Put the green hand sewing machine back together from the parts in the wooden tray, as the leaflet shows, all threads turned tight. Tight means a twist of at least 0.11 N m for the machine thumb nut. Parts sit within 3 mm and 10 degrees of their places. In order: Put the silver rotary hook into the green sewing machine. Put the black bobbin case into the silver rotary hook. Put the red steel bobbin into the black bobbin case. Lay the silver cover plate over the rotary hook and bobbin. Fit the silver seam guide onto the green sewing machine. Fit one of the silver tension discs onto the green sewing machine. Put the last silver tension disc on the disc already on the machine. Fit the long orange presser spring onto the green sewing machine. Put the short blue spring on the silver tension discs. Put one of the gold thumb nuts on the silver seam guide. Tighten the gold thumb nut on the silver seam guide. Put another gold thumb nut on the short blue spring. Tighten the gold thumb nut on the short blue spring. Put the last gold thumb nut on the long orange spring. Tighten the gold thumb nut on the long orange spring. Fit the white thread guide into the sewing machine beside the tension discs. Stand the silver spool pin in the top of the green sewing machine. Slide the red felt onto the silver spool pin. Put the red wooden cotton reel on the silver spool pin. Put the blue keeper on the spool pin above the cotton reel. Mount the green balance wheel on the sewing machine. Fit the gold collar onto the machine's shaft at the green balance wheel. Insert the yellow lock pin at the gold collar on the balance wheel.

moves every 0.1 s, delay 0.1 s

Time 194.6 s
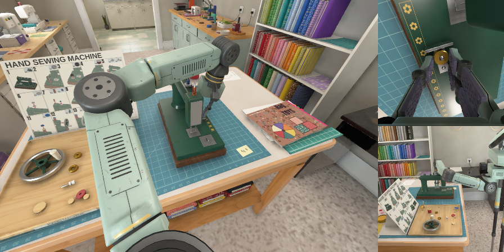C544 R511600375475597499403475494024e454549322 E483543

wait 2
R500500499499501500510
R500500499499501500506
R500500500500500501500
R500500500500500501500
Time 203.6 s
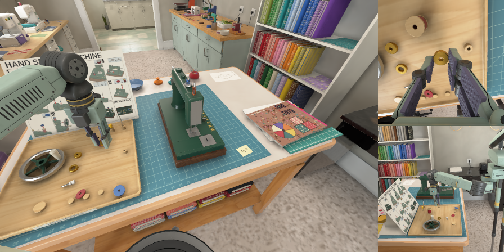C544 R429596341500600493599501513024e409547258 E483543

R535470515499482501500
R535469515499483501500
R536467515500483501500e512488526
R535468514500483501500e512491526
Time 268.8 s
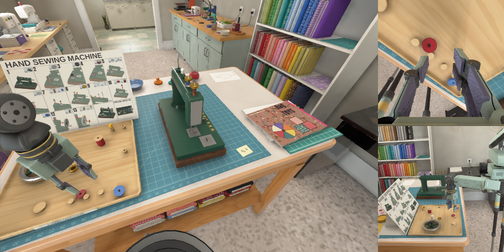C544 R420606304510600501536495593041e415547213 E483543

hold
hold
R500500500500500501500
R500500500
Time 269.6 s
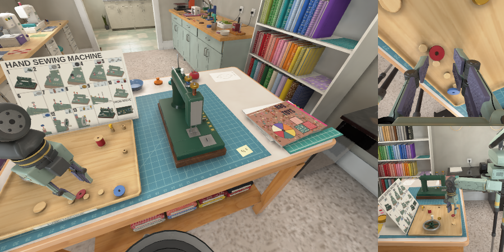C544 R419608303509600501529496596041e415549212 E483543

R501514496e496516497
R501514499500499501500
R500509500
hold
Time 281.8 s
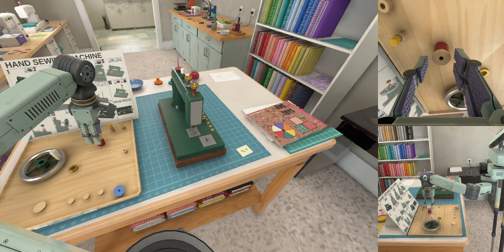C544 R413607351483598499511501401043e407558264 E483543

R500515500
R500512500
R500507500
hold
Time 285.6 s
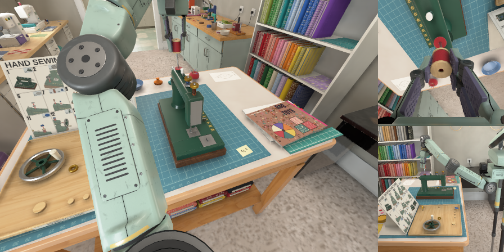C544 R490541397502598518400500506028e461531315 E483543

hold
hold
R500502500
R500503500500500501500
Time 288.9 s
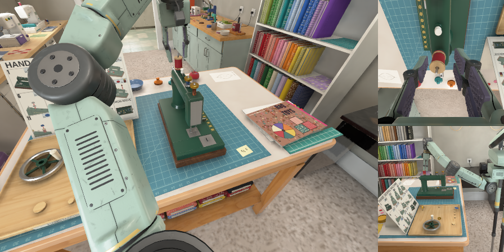C544 R489546388502599517407508463043e450532310 E483543

R492506472498467494500
R490512471497467495500
R487519470497467495500
R485524469498467496500
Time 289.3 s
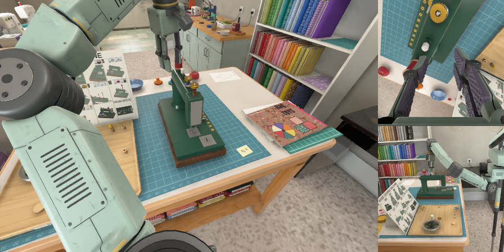C544 R484551375501599516438513422043e437533300 E483543

R483528467498467497500
R481532465498467497500
R480534465498467497500
R480534465499467497500
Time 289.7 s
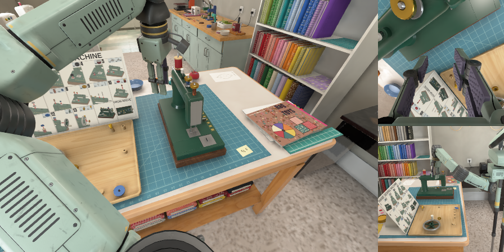C544 R476565361498599514485513402043e425535285 E483543

R481532465499467497500e478509465
R480531464499466497500e477519470
R481528466499467497500e480518470
R482526467499467497500e486508465
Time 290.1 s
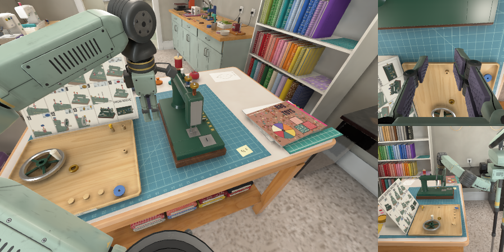C544 R467579345496599512536513408043e415541270 E483543

R483522467500467497500e491502462
R484520468500467497500e493501462
R485519470500467497500e495502464
R485517471500467497500e492513470
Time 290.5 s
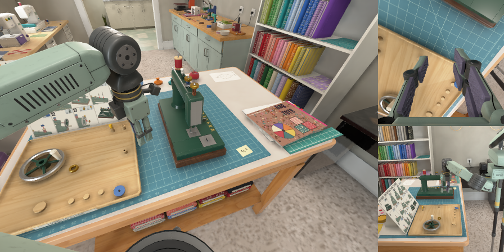C544 R460588331494599510577511437043e411542253 E483543

R486516473500467497500e493514471
R487515474500466497500e499504468
R488514475500467498500e503498468
R488514476500467498500e505496468
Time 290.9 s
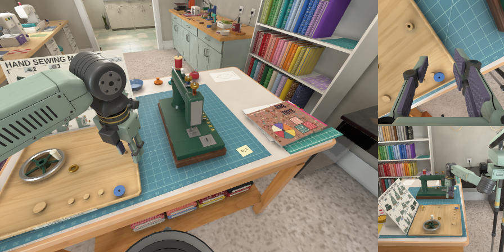C544 R454595319494599508598507484043e409545239 E483543

R489514478500467497500e502505474
R489513479500467498500e499512477
R489513480500467498500e502508477
R491512481500468498500
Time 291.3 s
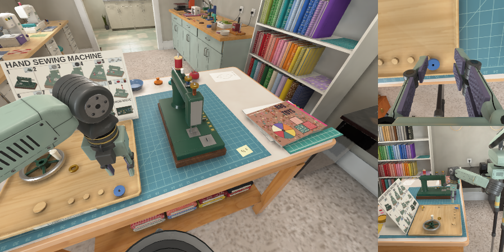C544 R449601310494600505594504534043e410548227 E483543

R492510483500472499500
R494508487500478500500
R497505494500488500500
R499502498
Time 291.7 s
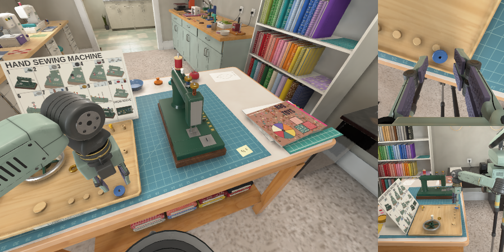C544 R446605305494600504578503563043e413546220 E483543

hold
hold
R500503500501496500500
R499507500502491501500e497508500
R499512500502491502500e492518503
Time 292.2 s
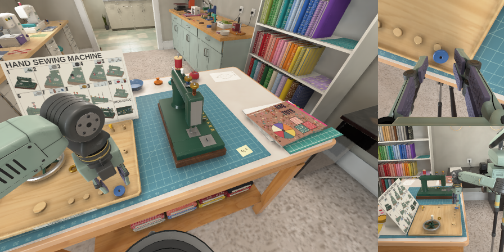C544 R446606304493600504575502566043e412547219 E483543

R499516501501494501500e493515503
R499516501501497500500e497508501
R500514500e499505500
R500508500e499504500
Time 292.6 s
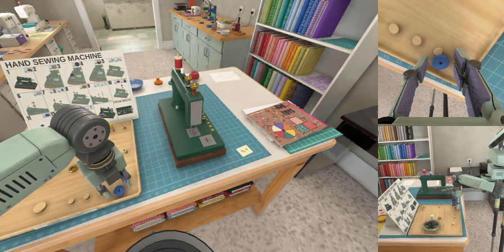C544 R445612305492599506569502572043e410552220 E483543

hold
hold
hold
R500500500500500500485
hold
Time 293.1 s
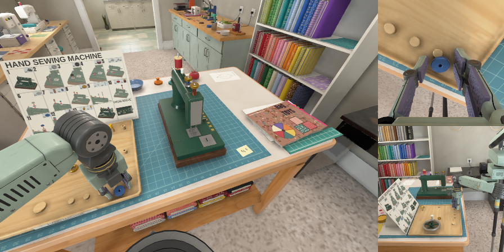C544 R445613305492599506569502572043e410553220 E483543

hold
hold
hold
hold
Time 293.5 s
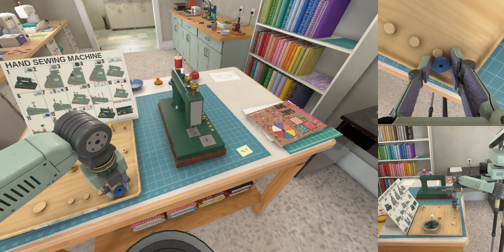C544 R445613305492599506569502572031e410553220 E483543

hold
R500500500500500500496
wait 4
R500492500
R500486500
R500489499
hold
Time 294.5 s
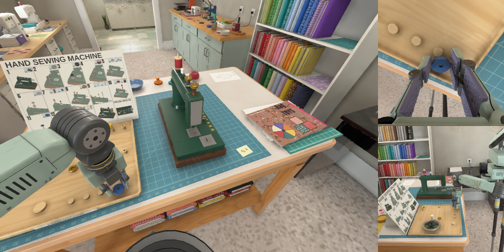C544 R445610305492599506569502572031e411551220 E483543

hold
hold
R506489513501495498500
R512478527502490496500
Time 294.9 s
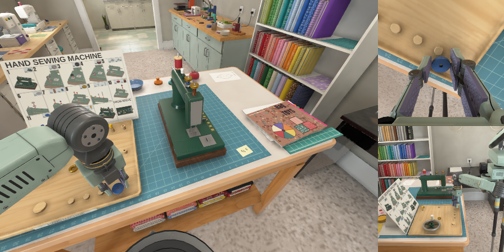C544 R446608307493600506567500574031e411550222 E483543

R516471536502488494500e494490539
R518468539502487493500e492498544
R518467539502486493500e497493545
R518467540501486494500e499495547
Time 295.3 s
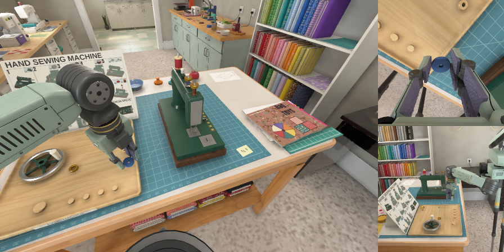C544 R454594323501600508551493586031e409546241 E483543

R518467540500486494500e503492547
R518468541499486493500e507488543
R518467540500485493500e508494545
R518467540501485493500e510495542
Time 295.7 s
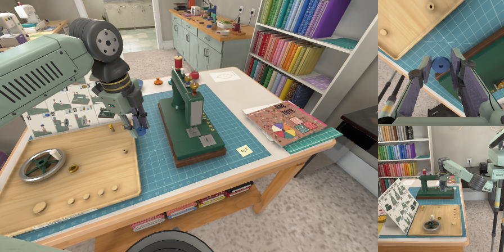C544 R462579341510599508529490595031e412542262 E483543

R517467539502486493500e513490535
R517465540503486493500e513496537
R517466540504486493500e514497535
R518467540504486492500e516493531
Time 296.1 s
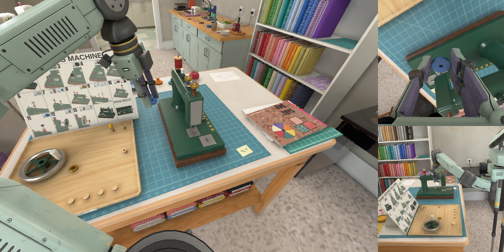C544 R470563358518597513507485599031e418539278 E483543

R518467540504487493500e518496533
R518467540504487494500e521496534
R518469542502487495500
R518472542499489497500e536488537
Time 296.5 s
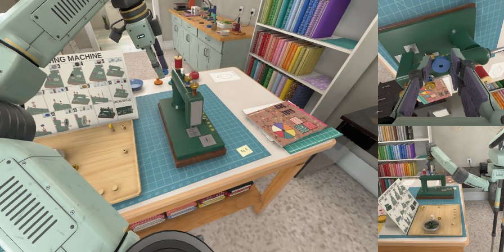C544 R479549376524595520486483598031e429535293 E483543

R518477541496490500500e547491545
R519482541493491503500e561488546
R516493534493493505500e557491536
R512504524494495505500
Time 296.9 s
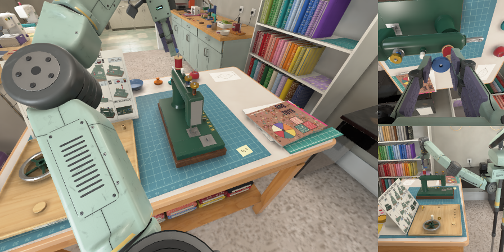C544 R487541393520597513474492596031e453531311 E483543

R505509513
R500505505499499502500
R499501501500500501500
hold
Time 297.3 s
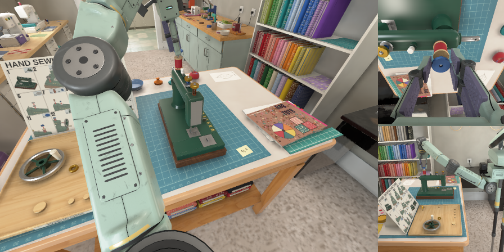C544 R489543396517598511471494596031e460531315 E483543

hold
hold
R498501499
R498503499499501500500
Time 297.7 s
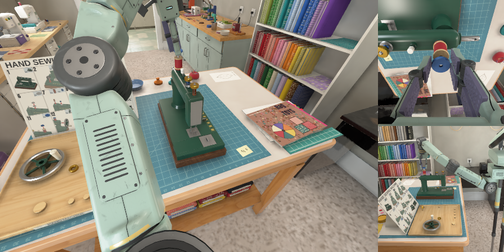C544 R488544396517598511472494596031e459532315 E483543

R499504500
R500503501
R500503500
R500503500
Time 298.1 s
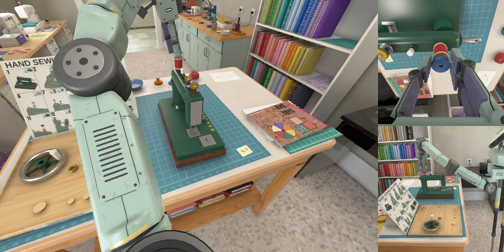C544 R488545396517598510472495596031e459532315 E483543

hold
hold
hold
R500504500
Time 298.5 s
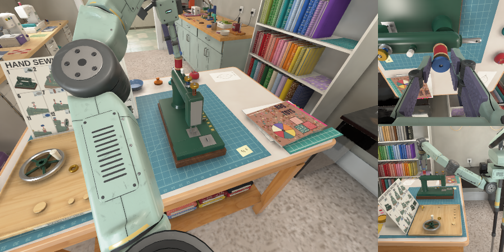C544 R488546396517598510472495596031e458532315 E483543

R500507500
R500505500500500499500
hold
R500500500
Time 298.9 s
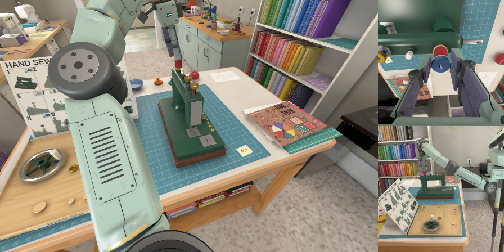C544 R488548396518598510472495596031e457534315 E483543

hold
R499500500500500500510
R500500500500500500507
R500500500
hold
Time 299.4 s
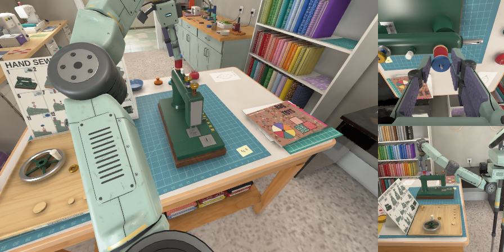C544 R488548396518598510472495596038e456534315 E483543

hold
hold
R492493494503503502500
R483489488506508505500
R473498480510513507500
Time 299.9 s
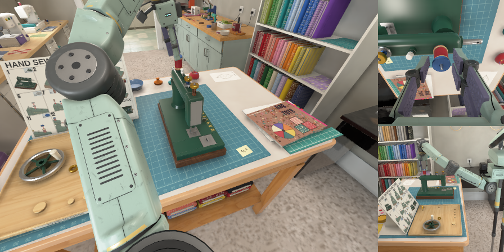C544 R485546394516598513476491597038e452532311 E483543

R465513475513517509500
R460521472514519510500
R460522471514519510500
R461522470513520510500
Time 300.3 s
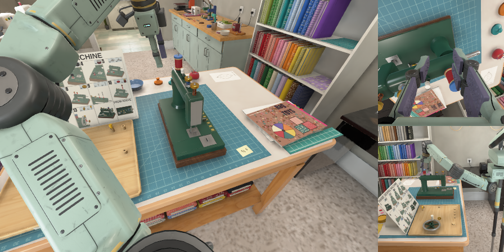C544 R470551384507595529503470595038e427537292 E483543

R461522471513520511500e457530451
R461521472513519511500e463535452
R460521471513518511500
R460520470513518512500
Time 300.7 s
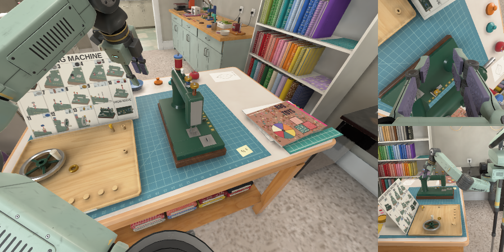C544 R453561371503588548536455581038e410551269 E483543

R461519471512518512500
R460519471512518513500
R460518471513517513500
R460517470514516514500
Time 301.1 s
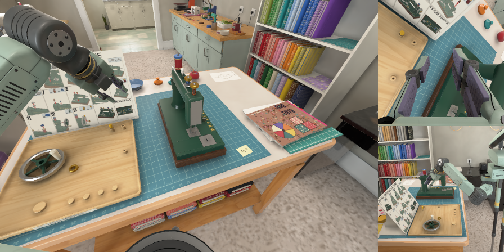C544 R435569359503577564565450557038e402572245 E483543

R460518470514516515500
R460518471513515515500
R461517472513514516500
R461518471514513517500
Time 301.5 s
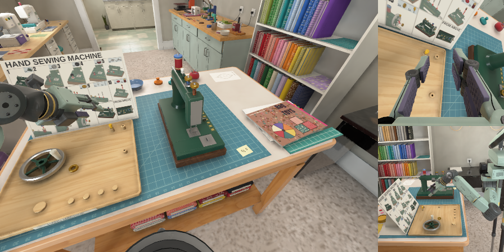C544 R417577346504562579585457529038e406597225 E483543

R461520471515512517500
R461522472516511518500
R463523473516510519500
R466527476516509519500
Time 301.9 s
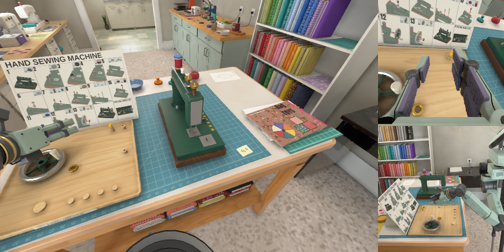C544 R400585333506542591597477504038e420624214 E483543

R467532478517507519500
R474530483515505516500
R483525489511503512500
R492514495506501507500
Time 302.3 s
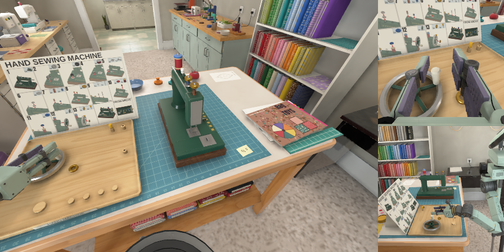C544 R387598325507520598600503492038e435643216 E483543

hold
R500500500
hold
R500501501
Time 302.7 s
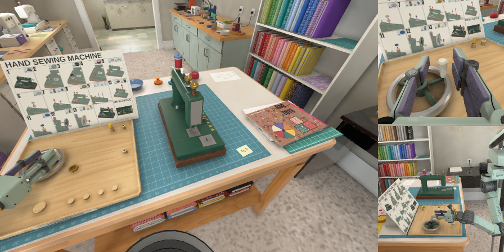C544 R386601324506517598599507492038e437644216 E483543

R501505505
R502510509
R502512510
R501511509
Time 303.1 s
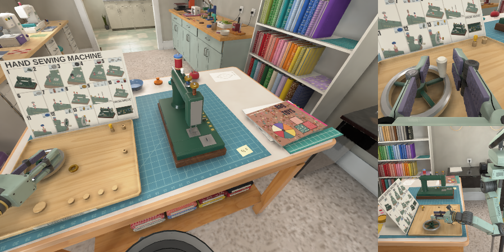C544 R386604327506517598599507492038e438646218 E483543

R501508508
R500506506
R500503503
R500501501
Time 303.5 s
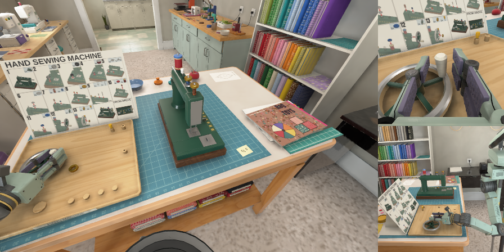C544 R386607330507517598599507492038e438647219 E483543

hold
hold
R500500500499500500462
hold
hold
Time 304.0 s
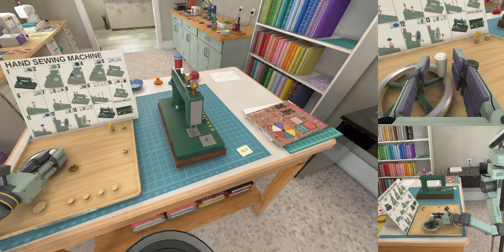C544 R386607330506518598599507492033e438647219 E483543

hold
hold
hold
hold
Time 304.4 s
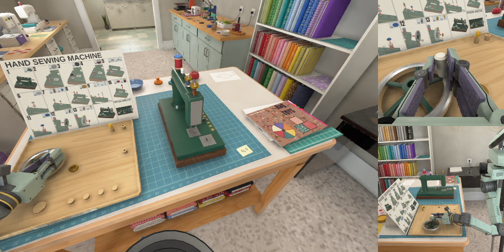C544 R387607330507518598599507492018e438647219 E483543

hold
hold
hold
R500491500
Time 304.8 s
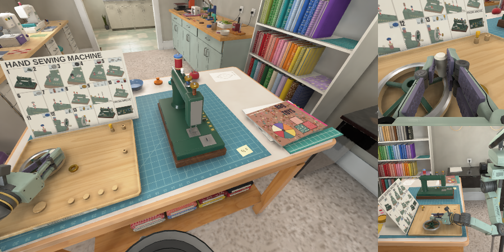C544 R387607330507518598599507492018e438647219 E483543

R500483500
R500480499
R500481499
R500487500
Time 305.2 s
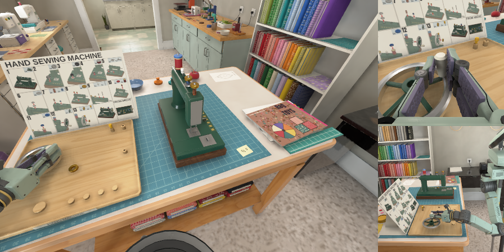C544 R386600330507518598599506492018e434643218 E483543

hold
hold
R500499499501500502500
hold
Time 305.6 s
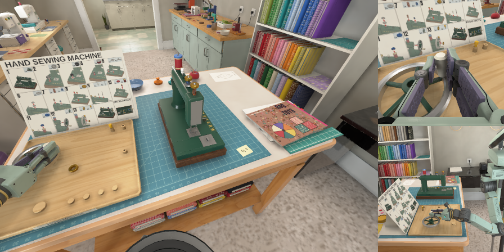C544 R386599330507518598599507492018e434643218 E483543

hold
R506488496494499500500
R511478491488499500500
R514480487485498500500
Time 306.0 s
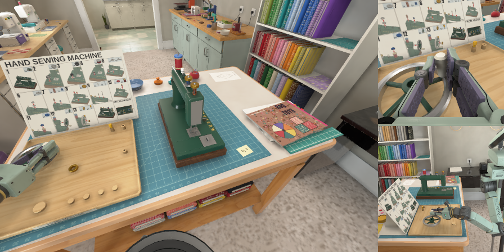C544 R389595328506526596600506493018e429637215 E483543

R516489486483498500500
R517495486482498500500
R518495485482498499500
R518495484482498499500
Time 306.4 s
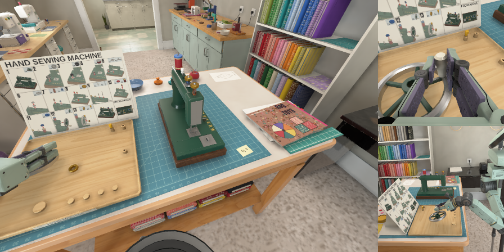C544 R396592322503551586600502495018e422621208 E483543

R518495484481497500500
R518494484482497500500
R519493483482496499500
R519493484482496500500
